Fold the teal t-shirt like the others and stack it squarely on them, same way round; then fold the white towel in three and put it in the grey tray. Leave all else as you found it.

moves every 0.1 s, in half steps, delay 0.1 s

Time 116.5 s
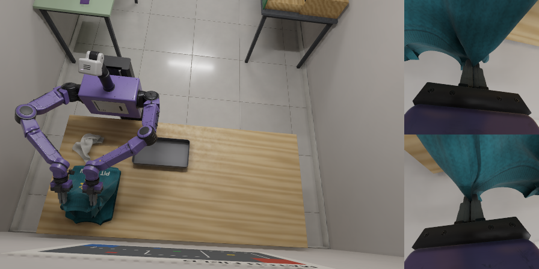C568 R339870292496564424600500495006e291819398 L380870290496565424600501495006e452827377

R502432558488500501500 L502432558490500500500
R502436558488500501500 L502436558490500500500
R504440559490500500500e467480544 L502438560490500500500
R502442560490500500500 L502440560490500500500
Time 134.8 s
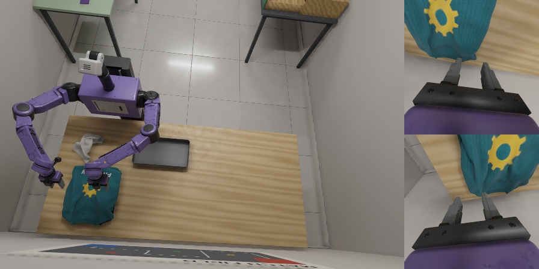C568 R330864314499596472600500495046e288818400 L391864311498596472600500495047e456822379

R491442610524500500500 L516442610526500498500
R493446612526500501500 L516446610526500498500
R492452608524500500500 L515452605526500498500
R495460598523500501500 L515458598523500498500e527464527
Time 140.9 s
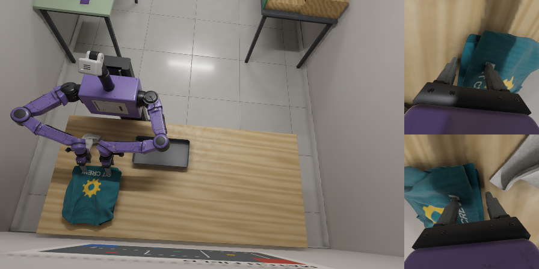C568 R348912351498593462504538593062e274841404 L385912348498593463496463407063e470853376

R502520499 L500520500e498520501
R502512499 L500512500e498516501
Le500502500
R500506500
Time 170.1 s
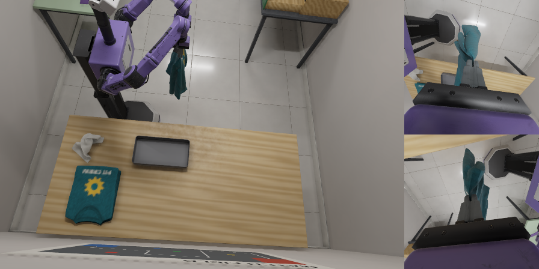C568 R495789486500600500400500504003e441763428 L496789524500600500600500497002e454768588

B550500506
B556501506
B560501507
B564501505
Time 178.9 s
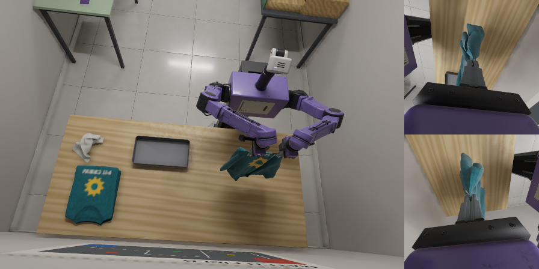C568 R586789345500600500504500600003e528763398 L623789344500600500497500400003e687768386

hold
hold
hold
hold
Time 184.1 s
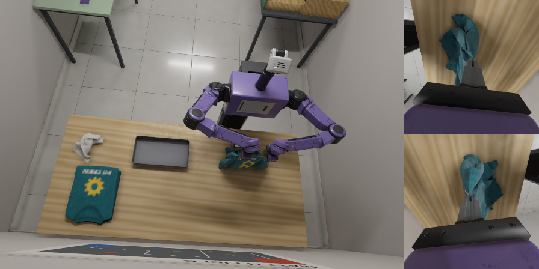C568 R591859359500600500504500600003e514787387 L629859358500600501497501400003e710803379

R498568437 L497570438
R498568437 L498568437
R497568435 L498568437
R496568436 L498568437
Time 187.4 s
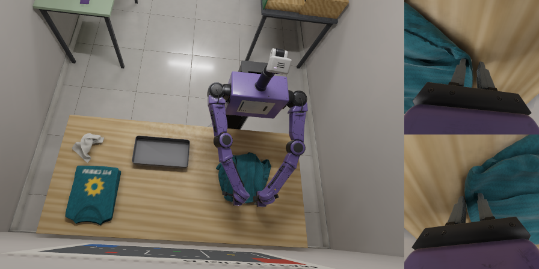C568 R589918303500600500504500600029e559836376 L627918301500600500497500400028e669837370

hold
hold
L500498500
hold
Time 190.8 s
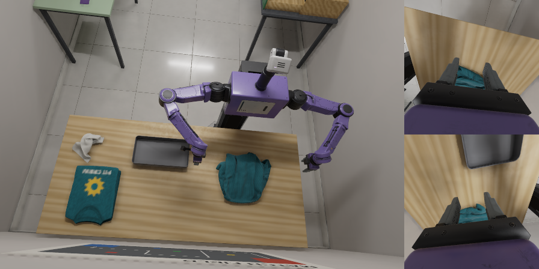C568 R522870359501600499504501600055e476810430 L697870352500600499497499400057e741815423

R471500528 L530500528
hold
L506502505
hold
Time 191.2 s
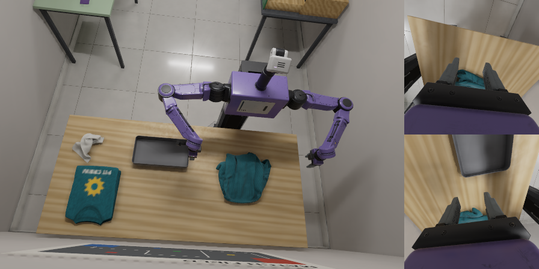C568 R516869365500600499504501600055e475813438 L703869358500600500497500400057e742815432

R498500501
hold
L498500501
L487500502500496500500
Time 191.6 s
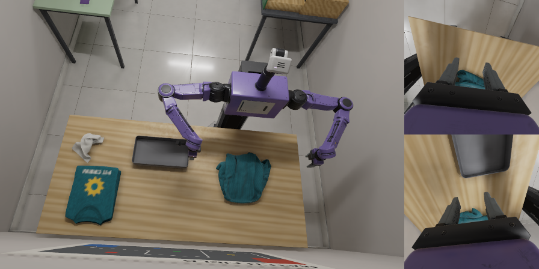C568 R516870365500600500504500600055e475814438 L703870358500600500497500400057e742815432

L471500504500490500500
L447500509500482500500
L425502513500474500500
L404504518500466500500
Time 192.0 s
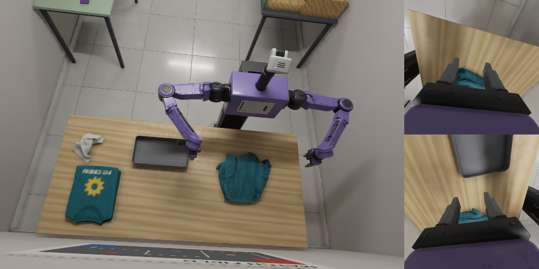C568 R516870365500600500504500600055e475814438 L698870359500600500502500400057e742815431

L388508520500460500500
L380512523500456500500
L378514522500456500500
Re498500501 L378516522501454502500e475506414
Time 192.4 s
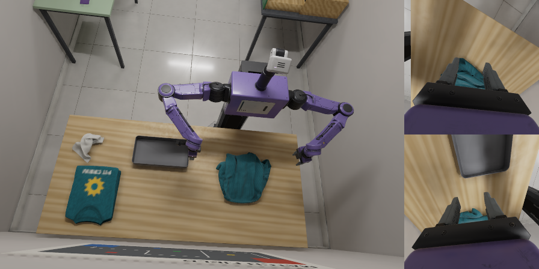C568 R516870365500600500504500600055e475814438 L682871362501600500523500403057e741815423

L378518522500454503500
L378520522500454503500
L378522522498454501500
L380524523500454500500
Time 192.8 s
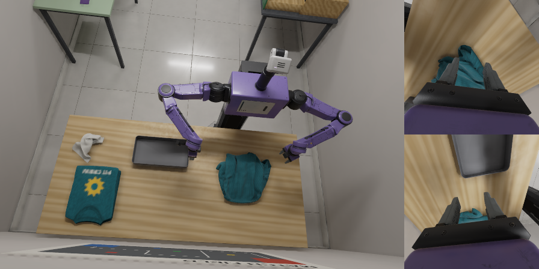C568 R516870365500600500504500600055e475813438 L663874365500600500546500411057e736815409

L380524523500454500500e433502398
L380526523501454502500e422506401
L382526522500456503500e413508405
L382528522500456503500e407506410
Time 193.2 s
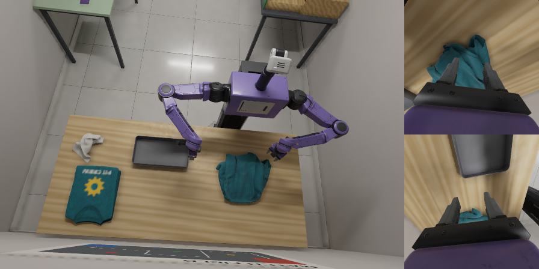C568 R516870365500600500504500600055e475814438 L644878369501600500566500425057e726816393

L384530521498456501500e404506416
L385534522498456501500e396506422
L385538522498456501500e392510430
L387544521500458503500e389514440
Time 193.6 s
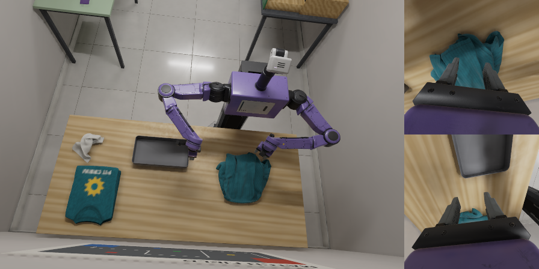C568 R516870365500600500504500600055e475813438 L627882372501600500582499442057e711816379

L387548518500458503500e383520449
L388552520501458502500e385528458
L388554520501456502500e384528466
L389558521500456503500e381534476
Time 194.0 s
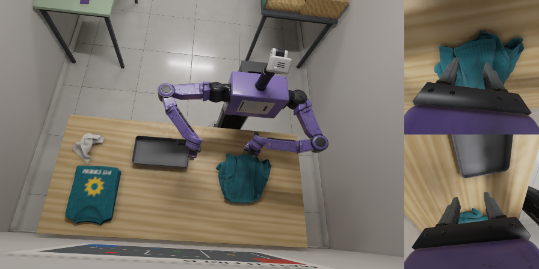C568 R516869365500600500504500600055e475813438 L609890375501600500593499462057e693819370

L391560517498458501500e387534484
L399560517498460501500e395536492
L409554514498464501500e406536500
L428544513500470503500
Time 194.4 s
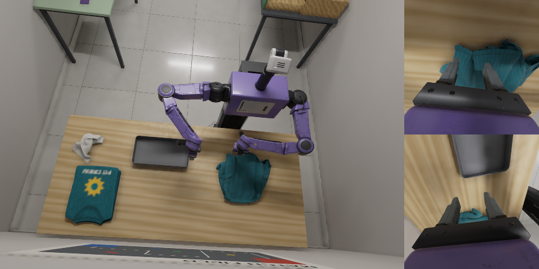C568 R516870365500600500504500600055e475813438 L593899379501600500599499484057e675824367

L447534509500478503500
L468522504
hold
hold
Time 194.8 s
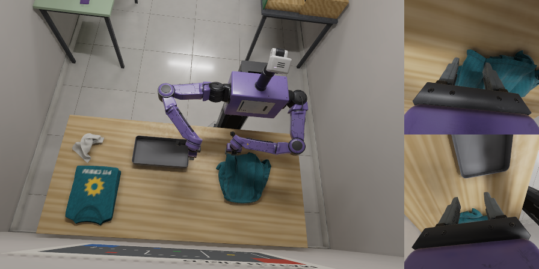C568 R516870365500600500504500600055e475813438 L584904380500600500600500496057e665828368

hold
L500500500
hold
L500500500500500500489
L500506500
L502514499
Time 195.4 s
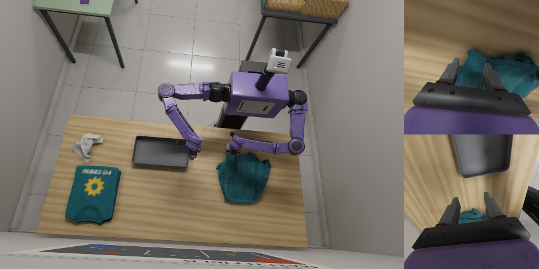C568 R516870365500600500504500600055e475813438 L584905380500600500600500496050e664828368

L502526499
L500536497
L500546497e495530506
L500554497e496534508
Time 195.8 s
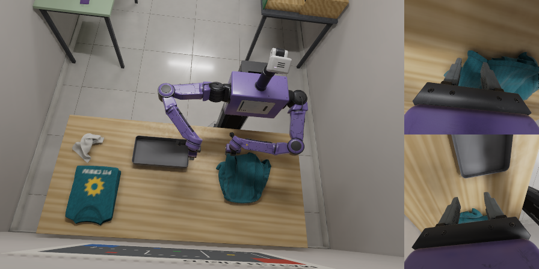C568 R516870365500600500504500600055e475813438 L584908380500600500600500496046e664829368

L501558494e495540511
L501560494e495536511
L501558494e495534511
L502552496e494530509
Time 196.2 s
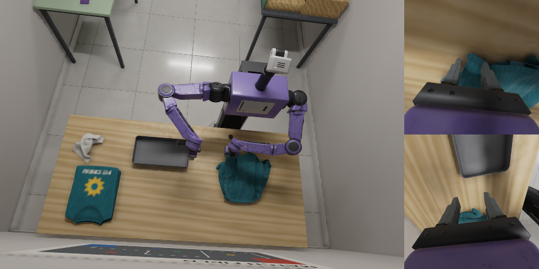C568 R516870365500600500504500600055e475813438 L584916379500600500600500496046e663835369

L500540497e496524508
L502530499
L500518500
hold
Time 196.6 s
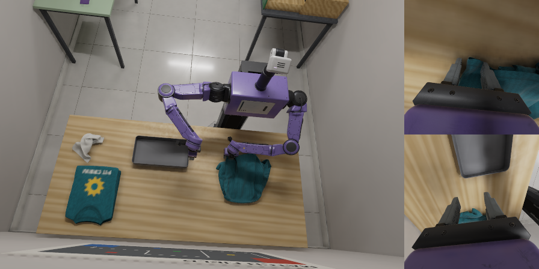C568 R516870365500600500504500600055e475814438 L584923378500600500600500496046e662839371

hold
hold
hold
hold
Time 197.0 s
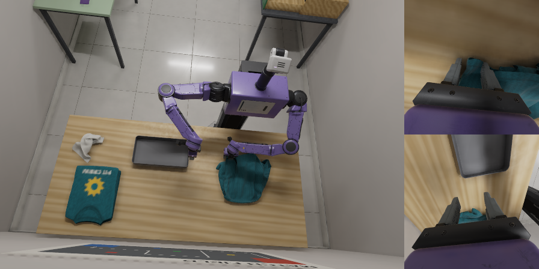C568 R516870365500600500504500600055e475813438 L584923378501600499600499496046e662839371

L501510502501500502497
hold
L500510500501500502497
hold
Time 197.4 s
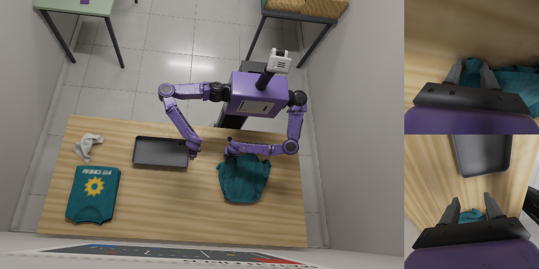C568 R516870365500600500504500600055e475814438 L584923378501600499600499496041e661839371

L498510501502498503497
hold
L498510501502500503497
hold
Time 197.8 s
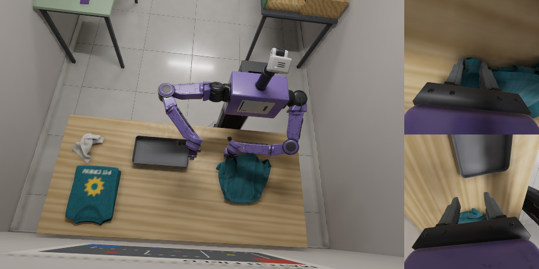C568 R516869365500600500504500600055e475814438 L584923378501600499600499496036e661839371

L498510501502500503497
hold
L498510501502500503497
hold
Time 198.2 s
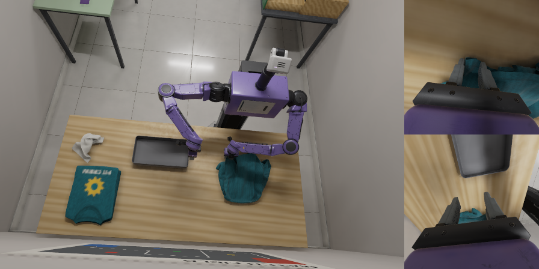C568 R516869365500600500504500600055e475814438 L584923378501600499600499496034e662839371

L497510500502500503497
hold
L497510500502500503497
hold
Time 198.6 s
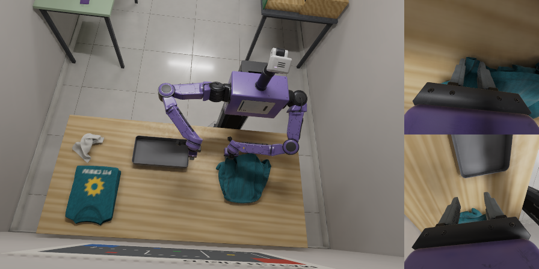C568 R516869365500600500504500600055e475814438 L584923378501600499600499496028e662839371

L498510501501500502497
hold
L498510501501500502497
hold
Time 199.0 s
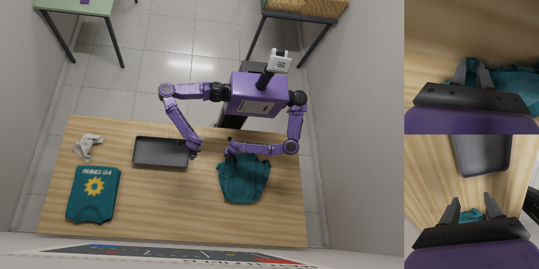C568 R516869365500600500504500600055e475814438 L584923378501600499600499496025e661839371

L498510501502500503497
hold
L497510500502500503497
hold
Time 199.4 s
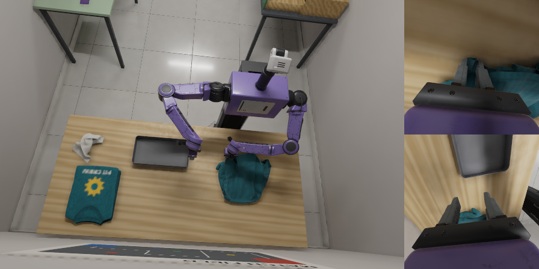C568 R516869365500600500504500600055e475814438 L584923378501600499600499496023e662839371

L497510500501500502497
hold
L498510501501500502497
hold
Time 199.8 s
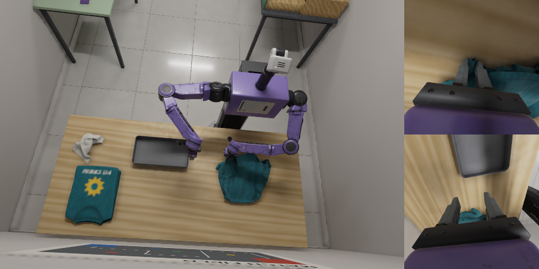C568 R516869365500600500504500600055e475814438 L584923378501600499600499496018e661839371

L498510501502500503497
hold
L497510500504500502497
hold
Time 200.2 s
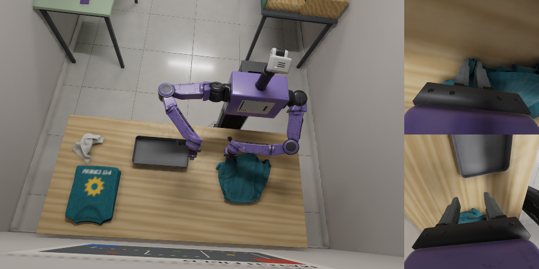C568 R516869365500600500504500600055e475814438 L584923379501600499600499496015e662839371

L497510500501500502497
L499510498501500502500
L500510500501500502497
hold
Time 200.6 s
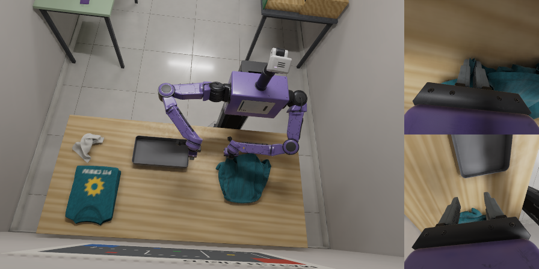C568 R516869365500600500504500600055e475814438 L584924379501600499600499496012e662839371

L500510500501500502497
hold
hold
hold
L499498498501500502495
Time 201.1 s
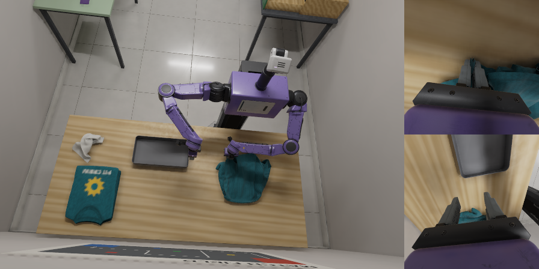C568 R516869365500600500504500600055e475814438 L584924379500600499600499496011e662838371

L498486497501502502495e506498498
L501468494501504502500e511486495
L503448490501506502500e513474491
L507428490500508500500e518460487
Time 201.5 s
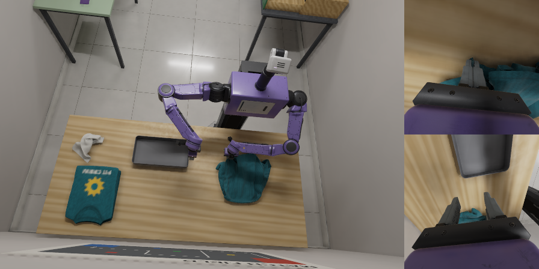C568 R516870365500600500504500600055e475814438 L584923378500600499600500496005e662838370

L509418486500508500500e519454486
L513412483500508500500e522450486
L515412479502508499500e523448488
L518416477502510499500e527450490
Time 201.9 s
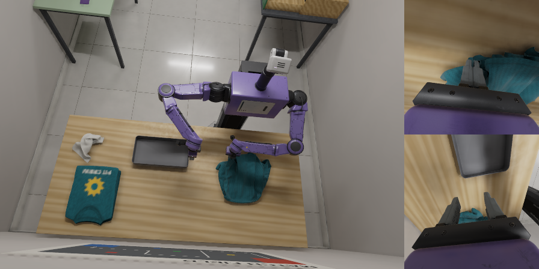C568 R516870365500600500504500600055e475814438 L585910376500600499600500491005e665832368

L520418476502514499500e527456493
L523422473500520500500e531460495
L528422470500522500500e532460496
L534424465499524498500e540458498
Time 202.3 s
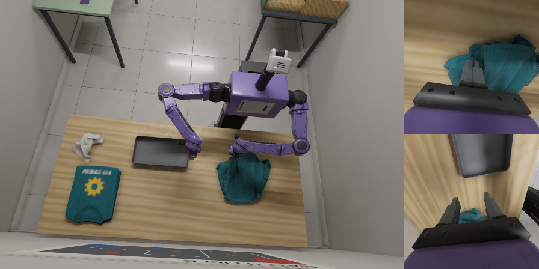C568 R516870365500600500504500600055e475814438 L588897373500600500599500485005e670824367

L538426460500524500500e544462500
L543428457500526500500e548462502
L547430453502526499500e545468504
L552430452500526497500e551472505
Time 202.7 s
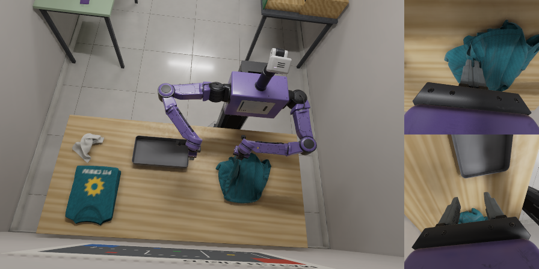C568 R516870365500600500504500600055e475814438 L593886367499600500596501472005e677818367

L553434451500526497500
L555438450500526500500
L558442450500526500500
L558444450500526500500
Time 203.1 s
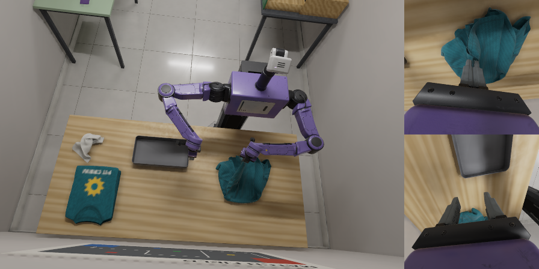C568 R516870365500600500504500600055e475813438 L601875359500600500591500459005e685814368

L558450450499526498500e544488513
Re500502500 L559452449499528498500
L559456449500532500500
L563458447500534500500
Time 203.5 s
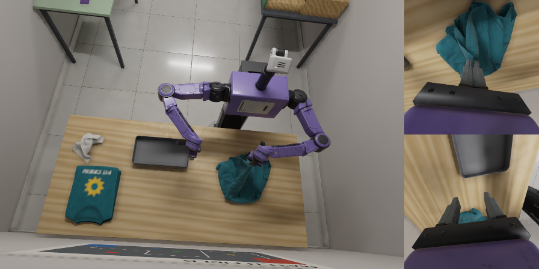C568 R516869365500600500504500600055e475813438 L610867351500600500584500446005e692812370

L566458444500536500500
L566458442499536498500
L569458442499538498500
L572460443499536498500e531498515
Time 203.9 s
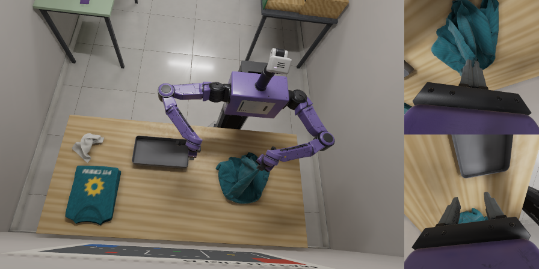C568 R516870365500600500504500600055e475814438 L620861343499600500573500431005e699811372

L573464444500538500500e531504515
L577470449502536499500e532506516
L579476452500536500500e532510516
L579482459499536498500e533512518
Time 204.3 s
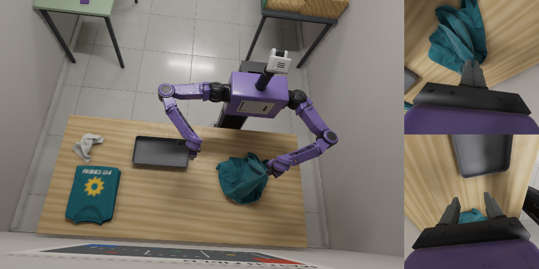C568 R516870365500600500504500600055e475814438 L631855334499600500558500418005e704811375

L581486465499536498500
L582494473499538498500
L582500477500538500500
L585508480500540500500
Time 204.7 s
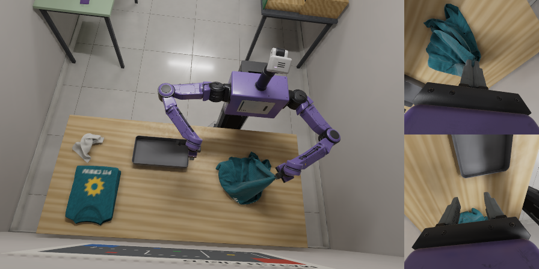C568 R516870365500600500504500600055e475813438 L643852328500600500541500409005e709813378

L587512481500540500500e540526531
L587518481500540500500e537532530
L586524482500540500500
L581526483499536498500
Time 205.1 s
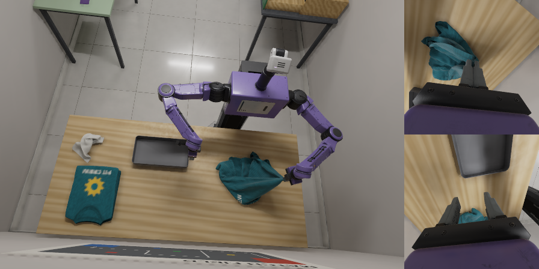C568 R516870365500600500504500600055e475813438 L656854325499600500520500402005e715816382

L575528485499532498500
L561524488499526498500
L546520491500520500500
L528512494
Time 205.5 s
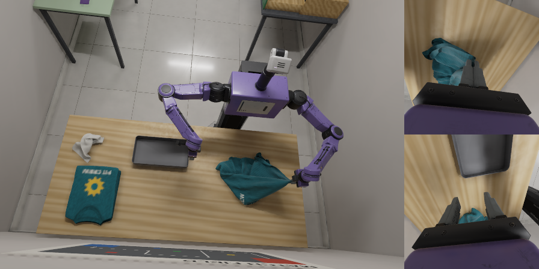C568 R516870365500600500504500600055e475813438 L668858322500600500502500400005e720820386

R500500500 L515506497500506500500
hold
hold
hold
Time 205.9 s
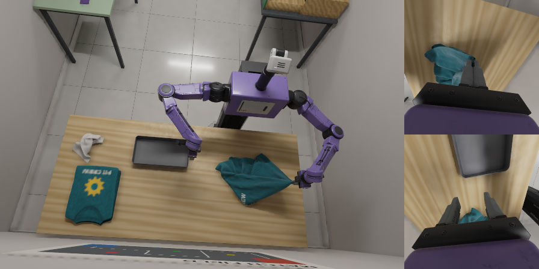C568 R516870365500600500504500600055e475813438 L672859321499600500497500400005e721821388

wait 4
R512504499500500500506
R526508498
R545514497
R561520495
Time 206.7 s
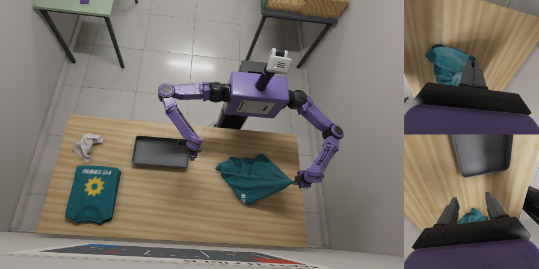C568 R517870365500600500504500600061e475813437 L672859321500600500497500400005e721821388

R577528493
R589536492e515486432
R591544493e519490427
R591550493
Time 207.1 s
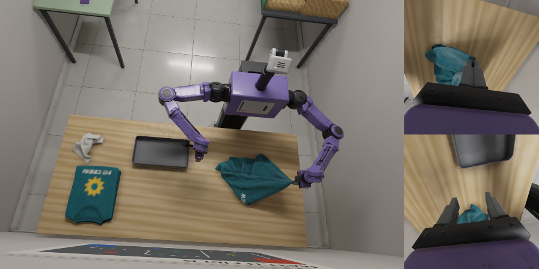C568 R527874364500600500504500600061e476810430 L672859321500600500497500400005e721821388

R589552492
R584556493
R579558492
R577562493
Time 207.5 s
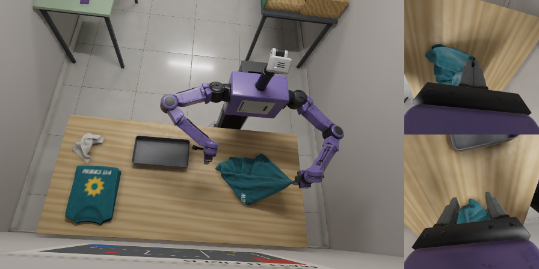C568 R541882362500600500504500600061e480809417 L672859321500600500497500400005e721821388

R573564491
R570566494e540522433
R567570493
R567576493
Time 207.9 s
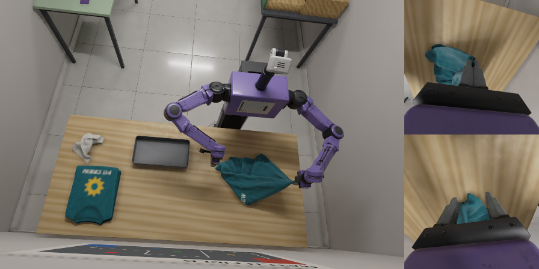C568 R553891361500600500504500600061e486810405 L672859321500600500497500400005e721821388

R561580492
R552586494
R535590497e537546463
R519594499e527548476
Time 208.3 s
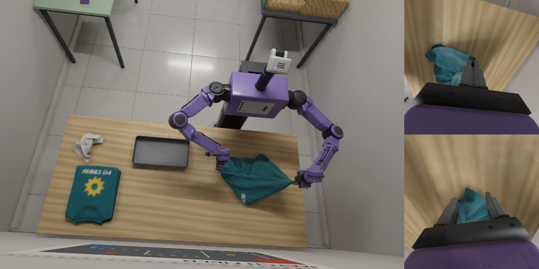C568 R562904360500600501504499600061e494815395 L672859321500600500497500400005e721821387

R506590498e521550485
R500584500e517544490
R499568498e514534492
R500552500e511526495
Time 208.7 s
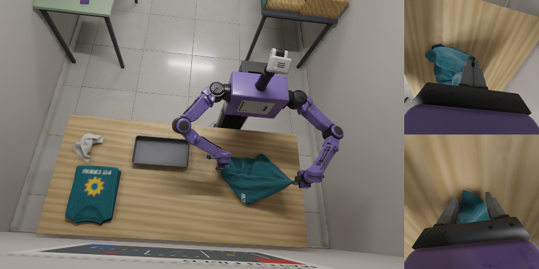C568 R565918360500600500504500600061e498822391 L672859321500600500497500400005e721821388

R500532500e506518498
hold
hold
hold
